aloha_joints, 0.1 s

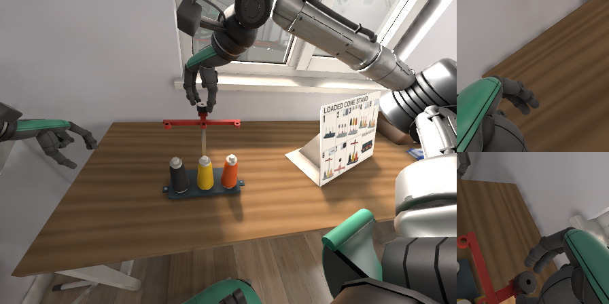R joints 118 61 -83 117 85 -76 38, 506 -161 293, 0 -1 -100, 94 35 0, 35, tips 15 21 125, 24 72 126, 6 71 125, -10 42 59, -21 40 54. L joints 92 54 -79 93 90 -55 12, 600 159 143, -11 -19 -98, -88 48 0, 58, tips 15 -10 125, 24 -83 126, 6 -83 126, -10 -40 66, -22 -40 59. Torso joints 187. Base. Head -28 34. Camera 164 -42 475, 61 -38 -69, -45 -89 9
[1.602, 0.938, -1.377, 1.618, 1.568, -0.962, 0.212, 0.60, 0.015, -0.010, 0.125, 0.024, -0.083, 0.126, 0.006, -0.083, 0.126, -0.010, -0.040, 0.066, -0.022, -0.040, 0.059, 2.063, 1.066, -1.446, 2.037, 1.480, -1.329, 0.658, 0.37, 0.015, 0.021, 0.125, 0.024, 0.072, 0.126, 0.006, 0.071, 0.125, -0.010, 0.042, 0.059, -0.021, 0.040, 0.054, 0.187, 0.000, 0.000, 0.000, -0.480, 0.594]

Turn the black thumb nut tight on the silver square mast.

[1.600, 0.936, -1.378, 1.614, 1.569, -0.960, 0.210, 0.61, 0.015, -0.009, 0.125, 0.024, -0.083, 0.126, 0.006, -0.082, 0.126, -0.010, -0.040, 0.066, -0.021, -0.040, 0.059, 1.970, 1.082, -1.377, 1.895, 1.786, -1.242, -0.006, 0.38, 0.015, 0.021, 0.125, 0.024, 0.073, 0.126, 0.006, 0.072, 0.125, -0.010, 0.041, 0.061, -0.021, 0.040, 0.057, 0.187, 0.000, 0.000, 0.000, -0.479, 0.594]
